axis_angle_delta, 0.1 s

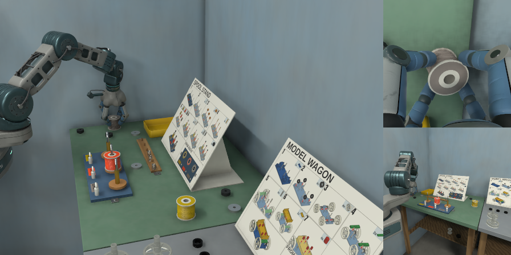R 506 472 846, -7 24 -97, 55 82 17, 51, tips 0 -34 158, 35 0 158, 0 36 158, -35 0 158. Base. Camera 698 -1315 1544, 8 92 -39, 100 -9 0

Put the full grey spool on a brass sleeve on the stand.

position: 0.0 0.0 0.0; rotation: 0.99 -0.03 0.14 0.1; gripper: 3.3; thumb: 0.0 0.8 -0.3; index: -1.3 0.0 -0.5; middle: 0.0 -1.3 -0.5; ring: 1.1 0.0 -0.4
